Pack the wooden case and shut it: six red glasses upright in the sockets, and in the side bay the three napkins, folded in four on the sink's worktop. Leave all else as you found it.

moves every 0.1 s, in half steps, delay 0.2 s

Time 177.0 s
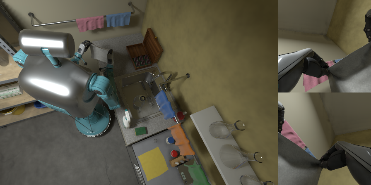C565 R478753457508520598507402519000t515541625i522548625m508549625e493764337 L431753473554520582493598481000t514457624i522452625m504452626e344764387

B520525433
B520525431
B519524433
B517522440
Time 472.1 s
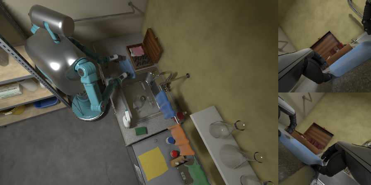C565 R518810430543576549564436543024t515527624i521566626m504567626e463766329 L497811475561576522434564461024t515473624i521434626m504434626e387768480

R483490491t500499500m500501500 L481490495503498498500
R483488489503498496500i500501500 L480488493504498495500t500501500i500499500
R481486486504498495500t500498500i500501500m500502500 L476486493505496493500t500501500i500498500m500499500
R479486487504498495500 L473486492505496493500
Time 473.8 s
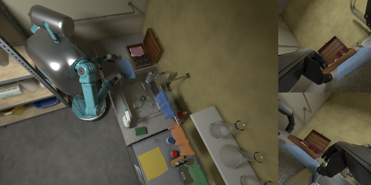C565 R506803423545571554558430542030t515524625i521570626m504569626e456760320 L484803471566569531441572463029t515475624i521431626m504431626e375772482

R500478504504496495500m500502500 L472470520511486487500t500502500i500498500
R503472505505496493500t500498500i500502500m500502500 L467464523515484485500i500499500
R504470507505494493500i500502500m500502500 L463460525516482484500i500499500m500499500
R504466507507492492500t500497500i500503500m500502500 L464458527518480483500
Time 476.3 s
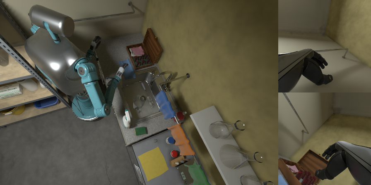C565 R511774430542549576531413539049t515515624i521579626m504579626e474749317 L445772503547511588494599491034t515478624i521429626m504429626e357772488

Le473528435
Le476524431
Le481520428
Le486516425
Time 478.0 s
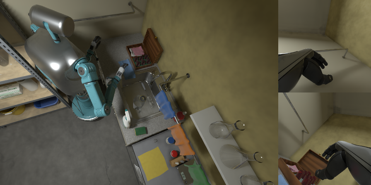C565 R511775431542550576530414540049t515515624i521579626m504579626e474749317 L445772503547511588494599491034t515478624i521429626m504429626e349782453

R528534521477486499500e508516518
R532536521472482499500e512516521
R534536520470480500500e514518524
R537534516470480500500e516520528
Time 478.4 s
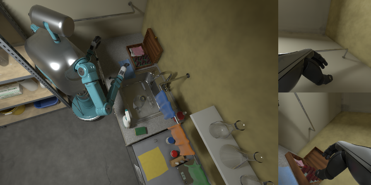C565 R515781435536559572526420553049t515515624i521579626m504579626e476751320 L445772503547511588494599491034t515478624i521429626m504429626e349782453

R536530512471478502500e517520531
R533524509471474505500e518520533
R530516504474472507500e521518534
R524508498477472508500e521514534
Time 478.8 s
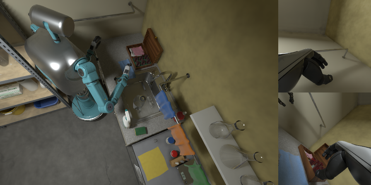C565 R522789438526574562516433573049t515515624i521579626m504579626e480755326 L445772503547511588494599491034t515478624i521429626m504429626e349782453

R518500495482472508500e521512534
R511494491483472507500e520510532
R509488491488472507500e521508530
R506484490492474507500e517506527
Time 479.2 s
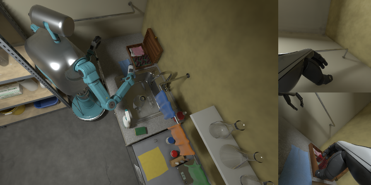C565 R527791438510584553503447585049t515515624i521579626m504579626e484759333 L445772503547511588494599491034t515478624i521429626m504429626e349782453

R501484490495478507500e515504524
R499486489497482506500e511502519
R498490492497488504500e508500514
R500492496498494501500e506500506
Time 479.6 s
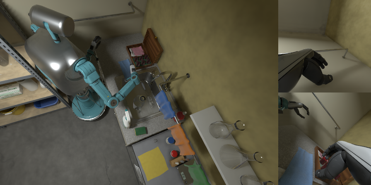C565 R528788436496588548489452587049t515515624i521579626m504579626e488760339 L445772503547511588494599491034t515478624i521429626m504429626e349782453

hold
hold
hold
hold
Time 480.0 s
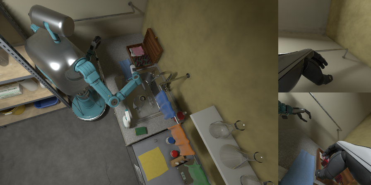C565 R527787434492588546485453587049t515515624i521579626m504579626e489760341 L445772503547511588494599491034t515478624i521429626m504429626e349782453

R501508497501500502500t500498500i500501500m500502500
R502514495503500501500i500502500
R502522492504498500500t500496500i500504500m500504500
R501528490505498502500t500498500i500502500m500502500
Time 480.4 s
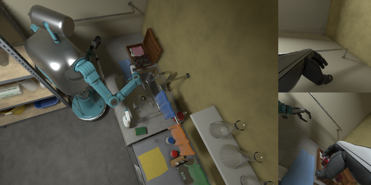C565 R527788434492588547485452587050t515514624i521579626m504580626e489760341 L445772503547511588494599491034t515478624i521429626m504429626e349782453

R502534487508500502500t500495500i500505500m500505500
R503538485508500502500t500498500i500502500m500502500
R503540485508500502500t500494500i500506500m500506500
R504538486508498502500t500498500i500502500m500502500
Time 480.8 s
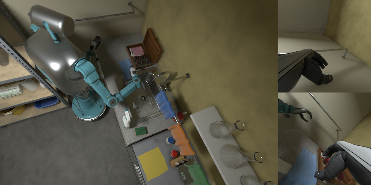C565 R528794432491585551485448584058t515510624i521584626m504584626e486763342 L445772503547511588494599491034t515478624i521429626m504429626e349782453

R504538486507498501500t500493500i500507500m500507500
R504538486507500501500t500497500i500502500m500502500
R504536486507500501500t500492500i500507500m500507500
R502534487507498501500t500497500i500502500m500502500
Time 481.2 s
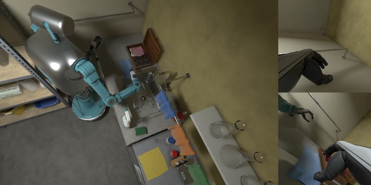C565 R528802429489582556485443581068t515505624i522589626m504589626e483766344 L445772503547511588494599491034t515478624i521429626m504429626e349782453

R503528489505500502500t500494500i500506500m500506500
R502524492505500502500i500503500
R501518493t500496500i499504500
R502514495503500501500
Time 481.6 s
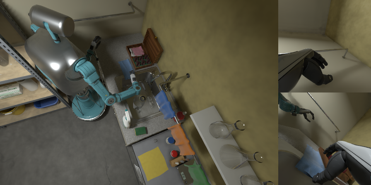C565 R529808426488579560485439578079t515500625i522594626m504594626e481768348 L445772503547511588494599491034t515478624i521429626m504429626e349782453

hold
Rm500501500
hold
hold
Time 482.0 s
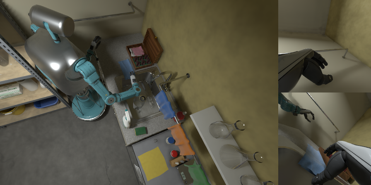C565 R529810426488578562485437576085t515497624i521597626m504596626e481769349 L445772503547511588494599491034t515478624i521429626m504429626e349782453

R503506501503500501500
R505512502507500501500
R504520503509498500500
R500524504510496501500
R498528508508498502500
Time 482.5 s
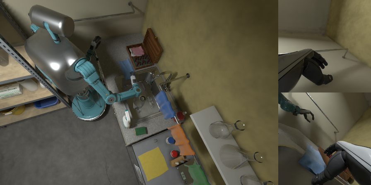C565 R530812426487576564486434574085t515497624i521597626m504597626e482769351 L445772503547511588494599491034t515478624i521429626m504429626e349782453

R497528511508500502500
R495526516
R496522521
R495518524
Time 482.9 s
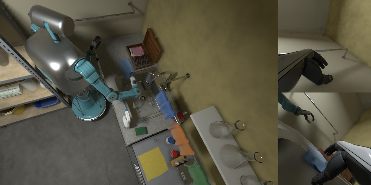C565 R529818428485571569486429569085t515497624i521597626m504597626e484770357 L445772503547511588494599491034t515478624i521429626m504429626e349782453

R494512526
R492506527
R495502528
R496500525
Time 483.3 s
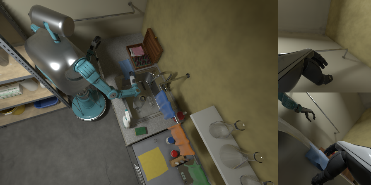C565 R528821433485571569485430569085t515497624i521597626m504597626e485771362 L445772503547511588494599491034t515478624i521429626m504429626e349782453

R494500522
R494496515t501505501i500498501m500499500
R496494509t501502500i500499500
R499494503i501500500m500500499
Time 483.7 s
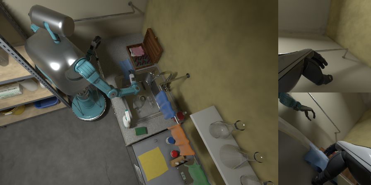C565 R527821438485571569485430570085t515497624i521597626m504597626e484772365 L445772503547511588494599491034t515478624i521429626m504429626e349782453

R499494498t500505501i500498500m500499500
R501492497t500506501i500497500m500499500
R501492497t500506501m500498500
R501494497
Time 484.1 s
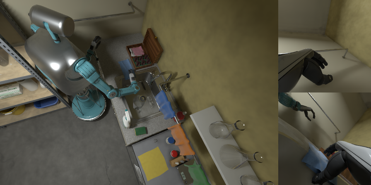C565 R527820439486571569486430570081t515499625i521595626m504596625e483772364 L445772503547511588494599491034t515478624i521429626m504429626e349782453

R500494496
R502494495t500503500i500499500m500499500
R502494495t500503500
R502496495t500503500i500499500m500498500
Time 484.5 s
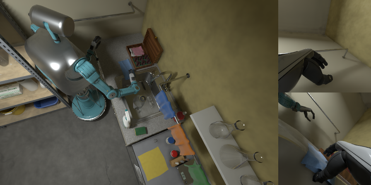C565 R527818438486571569485430570075t515503625i521593626m504594625e483772363 L445772503547511588494599491034t515478624i521429626m504429626e349782453

R502496495t500504500i500498500m500498500
R502494495t500496499i500501499
R500494496t500501499i500496499m500493500
R500494496t500506499i500491499m500488500
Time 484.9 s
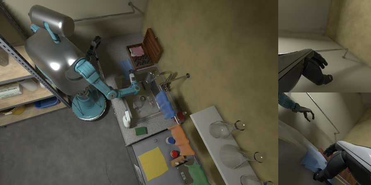C565 R527817437486571569486430570070t515507625i521591626m504592625e483772362 L445772503547511588494599491034t515478624i521429626m504429626e349782453

R502494495t500509500i500488500m500488500
R502496495t500510500i500488500m500489500
R500496496t500503500i500497500m500499500
R500494496t501509499i500495499m500497499
